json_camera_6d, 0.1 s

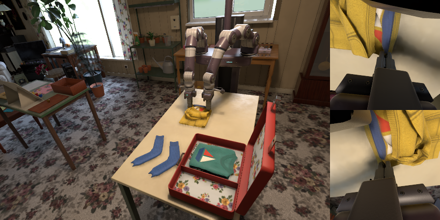R 184 -38 1337, 11 83 54, -44 53 -72, 6. L 307 -18 1287, 11 83 54, 45 -53 72, 6. Base. Camera 770, -11 -83 -54
{"right": {"position": [0.184, -0.038, 1.337], "rotation": [0.892, 0.158, -0.424, -0.439, 0.531, -0.725], "gripper": 0.006}, "left": {"position": [0.307, -0.018, 1.287], "rotation": [-0.886, -0.163, 0.433, 0.449, -0.531, 0.719], "gripper": 0.006}, "base": [0.000, 0.000, 0.000]}

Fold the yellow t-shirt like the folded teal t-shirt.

{"right": {"position": [0.184, -0.051, 1.331], "rotation": [0.892, 0.158, -0.424, -0.439, 0.533, -0.723], "gripper": 0.006}, "left": {"position": [0.307, -0.030, 1.282], "rotation": [-0.887, -0.162, 0.433, 0.448, -0.533, 0.718], "gripper": 0.005}, "base": [0.000, 0.000, 0.000]}
